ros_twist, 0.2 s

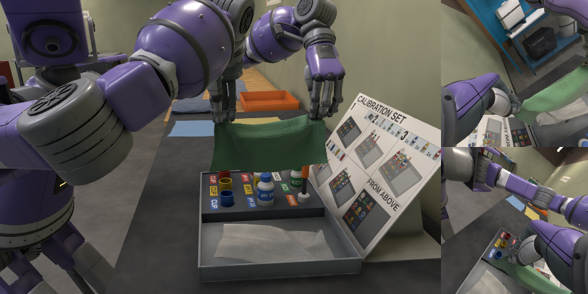R 423 53 295, 0 0 -100, -35 94 0, 0, tips 14 38 125, 21 51 126, 1 53 126, -13 47 121. L 613 123 295, 0 0 -100, -33 94 0, 0, tips 15 -44 124, 23 -50 126, 7 -51 125, -13 -47 122. Base. Camera 631 -570 480, -29 89 -36, 95 30 -3

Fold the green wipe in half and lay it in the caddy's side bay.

right_twist: {linear: {x: 0.000, y: 0.000, z: 0.000}, angular: {x: 0.00, y: 0.00, z: 0.00}}
right_gripper: {position: 0.000}
right_thumb: {thumb_x: 0.000, thumb_y: 0.000, thumb_z: 0.000}
right_index: {index_x: 0.000, index_y: 0.000, index_z: 0.000}
right_middle: {middle_x: 0.000, middle_y: 0.000, middle_z: 0.000}
right_ring: {ring_x: 0.000, ring_y: 0.000, ring_z: 0.000}
left_twist: {linear: {x: 0.000, y: 0.000, z: 0.000}, angular: {x: 0.00, y: 0.00, z: 0.00}}
left_gripper: {position: 0.000}
left_thumb: {thumb_x: 0.000, thumb_y: 0.000, thumb_z: 0.000}
left_index: {index_x: 0.000, index_y: 0.000, index_z: 0.000}
left_middle: {middle_x: 0.000, middle_y: 0.000, middle_z: 0.000}
left_ring: {ring_x: 0.000, ring_y: 0.000, ring_z: 0.000}
cmd_vel: {linear: {x: 0.043, y: -0.134}, angular: {z: 0.00}}
